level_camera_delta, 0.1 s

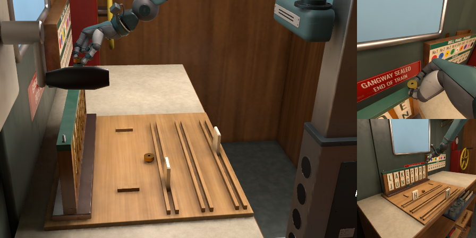R -270 392 1198, -45 74 -50, -75 -1 67, 10, tips 13 28 124, 15 63 125, 6 44 66. Base. Camera 597, 1 43 90, 100 -3 0

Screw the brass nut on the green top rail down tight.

R497497498536468478504t499496500i500503500m500500502 B500500500
